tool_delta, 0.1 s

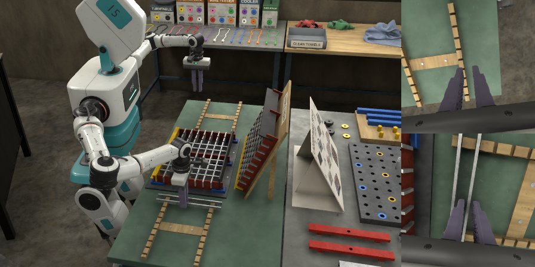R -89 1059 1147, 0 100 0, -21 0 -98, 16. L -38 920 1846, 0 100 0, -98 0 21, 18. Base. Camera 1082, -1 54 84, 100 2 0

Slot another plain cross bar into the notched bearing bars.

R500500500500500500484 L500500500500500500500 B500500500
